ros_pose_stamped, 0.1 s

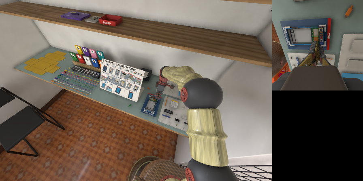R 575 325 858, -12 -1 -99, 98 15 -12, 0. Camera 43 235 1613, 52 31 -79, 52 -86 0
pose: {position: {x: 0.5746, y: 0.3255, z: 0.8585}, orientation: {x: -0.651, y: -0.757, z: 0.045, w: 0.042}}
gripper: {position: 0.0000}

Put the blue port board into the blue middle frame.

pose: {position: {x: 0.5526, y: 0.2990, z: 0.8665}, orientation: {x: -0.651, y: -0.757, z: 0.034, w: 0.034}}
gripper: {position: 0.0210}
